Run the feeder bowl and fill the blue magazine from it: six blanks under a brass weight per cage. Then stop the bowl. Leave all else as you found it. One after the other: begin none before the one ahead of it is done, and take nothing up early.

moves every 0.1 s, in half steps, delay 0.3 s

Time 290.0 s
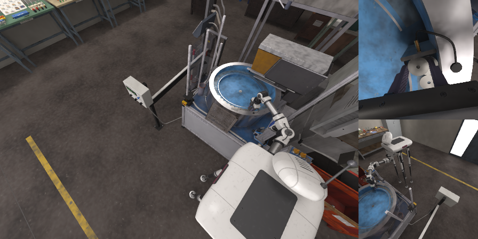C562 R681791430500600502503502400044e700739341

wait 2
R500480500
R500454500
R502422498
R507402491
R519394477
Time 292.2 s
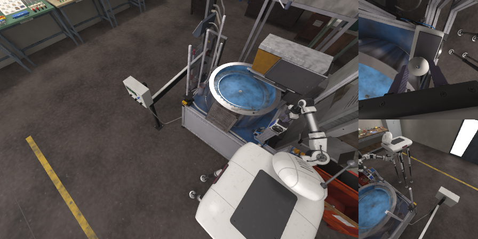C562 R723753379501600502475502403044e720721294

R575500411500520500500
R575502411500518500500
R574504409498518500500
R574508409498520500500
R574512409498520500500
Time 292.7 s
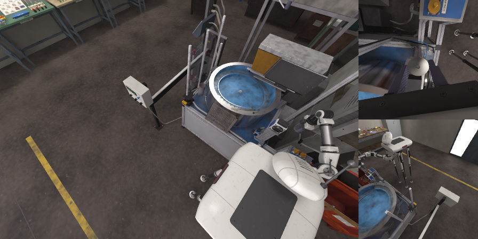C562 R745754353500600501458501409044e722723269

R573518411500518500500
R573524411500518500500
R571532414500518500500
R568542416498516500500
R564554421498512498500
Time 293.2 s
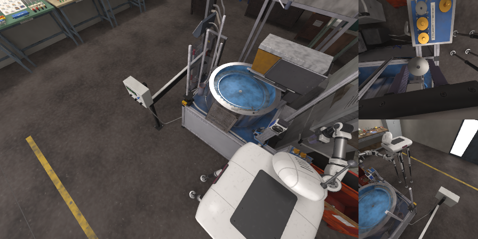C562 R762757332500600501444501417044e721725257

R558570430500508498500
R551584439500506500500
R537594455
R525598470
R512584486
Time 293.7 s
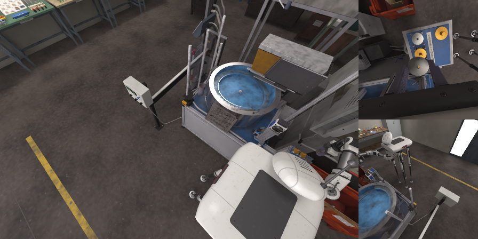C562 R780773310500600500435500424044e720735245

R505560493
R502532498
R500510500
hold
hold
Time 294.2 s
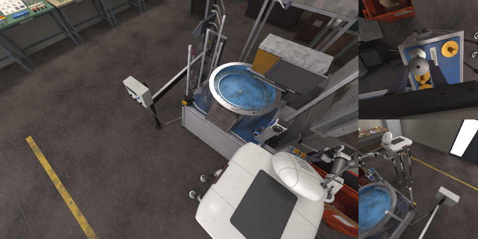C562 R783792306500600500434500425044e721744241

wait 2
R500508500
R502518500
R502532500
R502542500
R500546500
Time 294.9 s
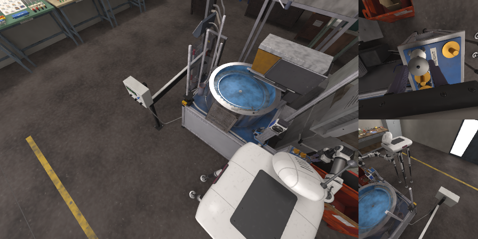C562 R783793306500600500434500425044e721745241

R500546500
R500536500
R500524500500500500510
R500512500
R500504500
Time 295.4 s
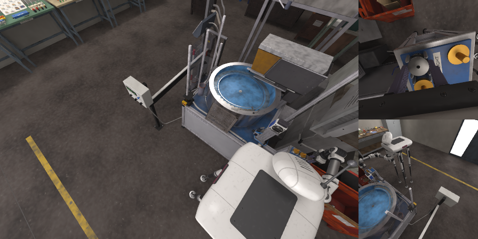C562 R784803306500600500434500425044e721749241

hold
hold
hold
hold
hold
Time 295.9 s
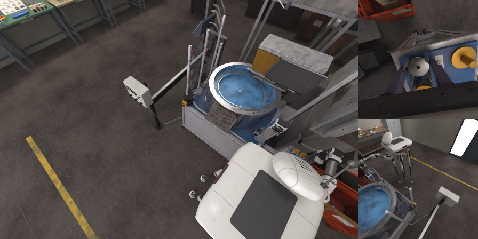C562 R784806306500600500434500425054e721751240

R500480500
R500454500
R498426502
R497408505
R490396512
R481394523500498500500
R471398535
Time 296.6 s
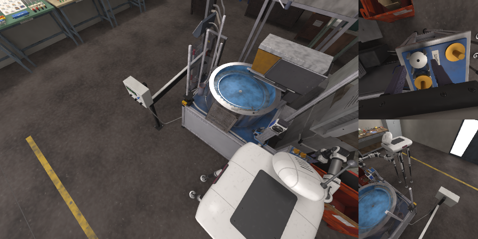C562 R783795306500600500434500425054e721747241

R463406546500496500500
R453420558500492500500
R446432565500488500500
R439444575500486500500
R436454579500484500500
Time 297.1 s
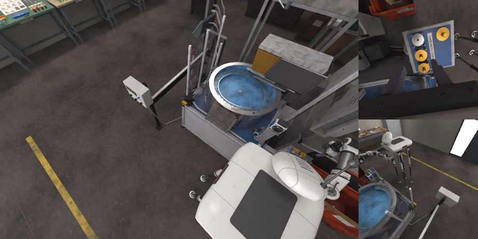C562 R777769314500600500436500423054e720733246

R432466584500482500500
R432472584500482500500
R430480584500482502500
R430486584502482502500
R429492586502482500500
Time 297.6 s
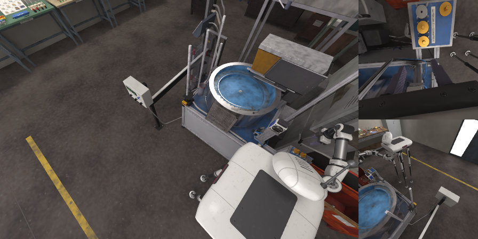C562 R760756334501600500448500415054e721725256

R429496588502482500500
R429498588500484500500
R429500586500484500500
R429500586502482500500
R429500586502482500500
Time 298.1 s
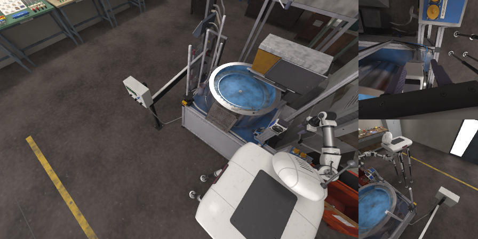C562 R742754357500600501462501408054e722722270

R429500586502482500500
R429500588500482500500
R429500586500482500500
R429500586502482500500
R429500586502482500500
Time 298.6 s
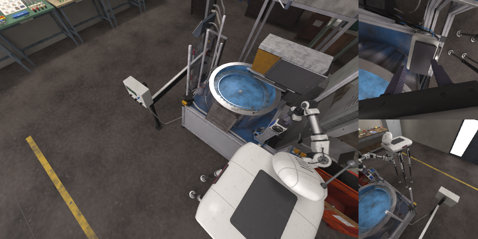C562 R723753379501600501477502403054e721721290

R429502588502482500500
R429506588502484500500
R429512586502484500500
R430520584500486500500
R432530582500490500500
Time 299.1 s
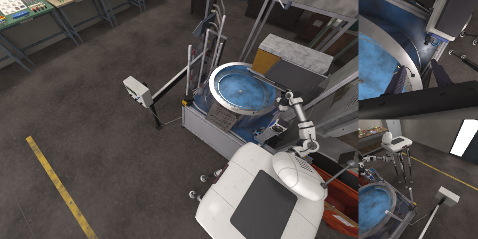C562 R703754405500600502494502400054e711721317

R438544579502494500500
R443560572502496500500
R456576556
R468586538
R485576519
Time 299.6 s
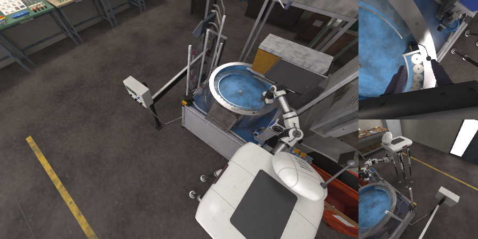C562 R687762424500600502502502400054e701724334

R493556507
R500530502
hold
hold
hold
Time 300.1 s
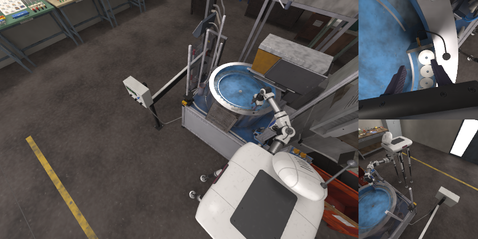C562 R681780431500600502503502400054e698733341

hold
R498508500
R496518501
R494532501
R494542501
R496542499
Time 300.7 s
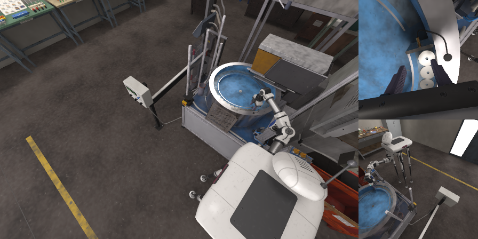C562 R681781431500600502503502400054e698734341

R498536500
R500524500
R500514502500498500500
R502506514
R502504526
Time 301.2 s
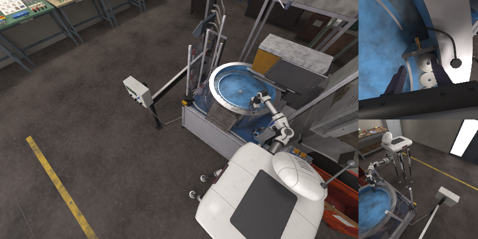C562 R680791431500600502503502400054e699739341

R503504530
R504502524
R502496514
R501490504
R501490480
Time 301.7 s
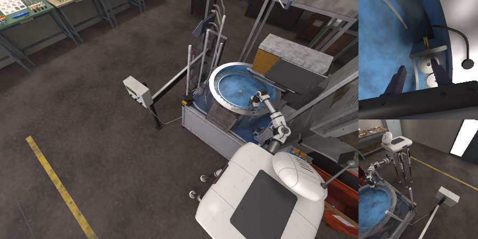C562 R681791436500600502503502400054e695740346

R502494461
R503504469
R500510490
R498514500
R498510502
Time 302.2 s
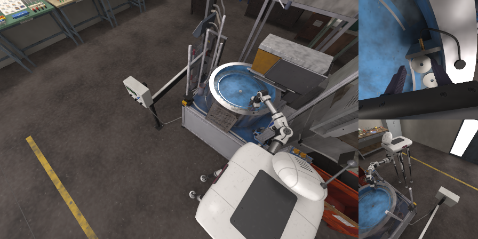C562 R681790431500600502503502400054e698739342

R500506500
hold
R500500500500500500460
R500500500500500500460
R500500500500500500460
hold
